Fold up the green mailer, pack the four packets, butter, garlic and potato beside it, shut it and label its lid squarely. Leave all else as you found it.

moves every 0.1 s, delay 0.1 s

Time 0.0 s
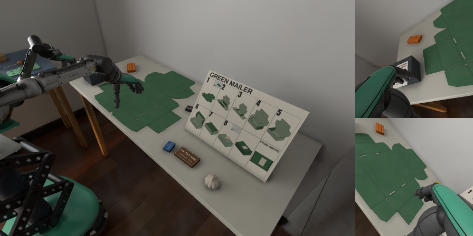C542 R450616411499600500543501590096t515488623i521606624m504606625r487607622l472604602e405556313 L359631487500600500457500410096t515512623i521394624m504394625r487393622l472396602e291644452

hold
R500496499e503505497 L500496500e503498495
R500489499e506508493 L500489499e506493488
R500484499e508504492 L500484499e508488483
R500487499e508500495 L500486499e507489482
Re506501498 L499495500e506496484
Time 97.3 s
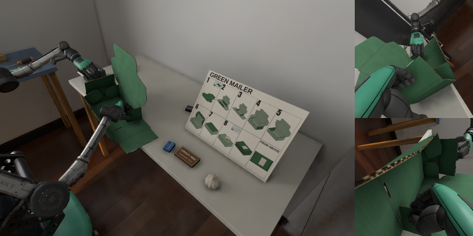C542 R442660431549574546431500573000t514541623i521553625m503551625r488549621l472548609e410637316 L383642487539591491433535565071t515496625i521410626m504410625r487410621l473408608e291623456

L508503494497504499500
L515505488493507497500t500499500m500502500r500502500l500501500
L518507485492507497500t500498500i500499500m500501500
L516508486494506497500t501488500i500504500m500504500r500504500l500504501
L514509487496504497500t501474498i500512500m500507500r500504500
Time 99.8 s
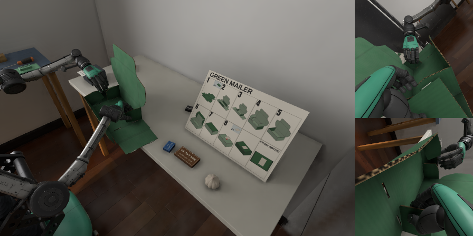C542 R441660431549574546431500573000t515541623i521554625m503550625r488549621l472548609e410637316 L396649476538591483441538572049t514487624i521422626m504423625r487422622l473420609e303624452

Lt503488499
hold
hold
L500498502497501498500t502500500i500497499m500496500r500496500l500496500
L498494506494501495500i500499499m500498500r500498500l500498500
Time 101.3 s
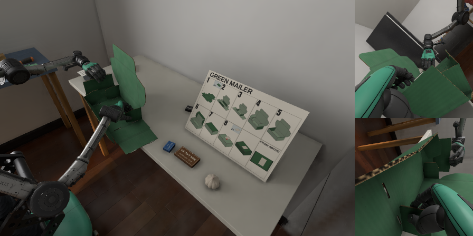C542 R441660431549575546431500573000t515541623i521554625m502550625r487549621l471548608e410637316 L392643488557572461455567559086t515504625i521403626m504404625r487403622l473406607e312609456

Lm500490500r500492500
L500501500500500500500t500504499i500497499r500493500l499494497
hold
L500502500
L502506497503497498500
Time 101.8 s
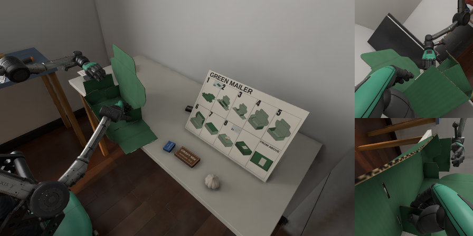C542 R441660431549575546431500573000t515541623i521554625m502550625r487549621l471548609e410637316 L392644487557572461455567559096t515512623i521397625m504394625r487393622l472396603e312609456

L502511492506495496500
L502513488506494495500e469543489
L505510486505495495500
L508507483502497496500
L511502483499499498500
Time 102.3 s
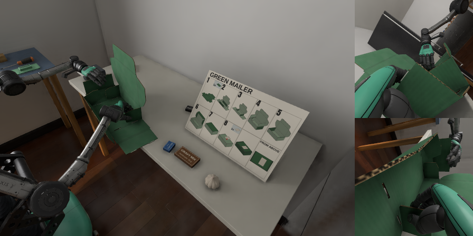C542 R441660431549575546431500573000t515541623i521554625m502550625r487549621l471548609e410637316 L394649482565571472455565561096t515512623i521397625m504394625r487393622l472396602e300627451

L513497484496501499500
L513491486494503500500
L512488487493504500500i500497499
L512488488493504500500
L512489489494504500500t501497501i500497499
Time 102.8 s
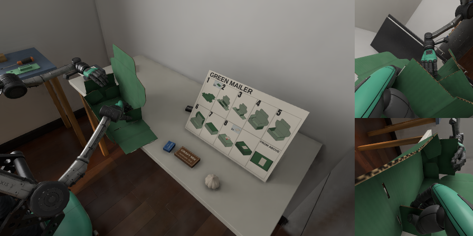C542 R441660431549575546431500573000t515541623i521554625m502550625r487549621l471548609e410637316 L400644474564568463458571557096t515514622i521395624m504394625r487393622l472396602e305627449

L511491491494504500500i500498499
L509493493495503500500t501496502i500499500
Rt503534481i498474485r500499500 L505496496497502500500t500496501i499500500
Rl501500500 Li500499500
Lt499495502
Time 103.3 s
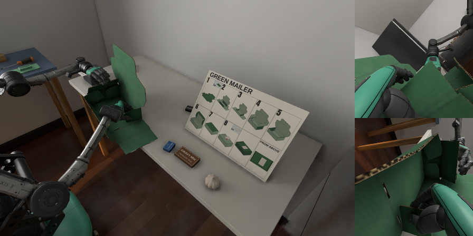C542 R441660431549575546432500573000t515541623i521554625m502550625r487549621l472548609e410637316 L403641471561565456460574554096t516514622i521394624m504394625r487393622l472396602e309624449

Lt499495502
hold
Lt498495502i500499500
hold
L500500500500499498500t498494502i500501500m500502500r500502500l500501500
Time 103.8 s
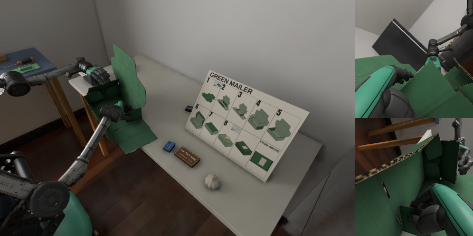C542 R441660431549575546432500573000t515541623i521554625m502550625r487549621l472548609e410637316 L403641471562565456460574554096t516512623i521395624m504394625r487393622l472396602e309624449

L497500500499495494500
L494499501499491491500t499492502i500502501m500503500r500503500l500501501
L493499501499489489500l500503502
L493498500499490489500t501497501i500503501m500503500r500503500l500502501
L494500500498492491500t501496501i500505501m500501500r500507500l500505502
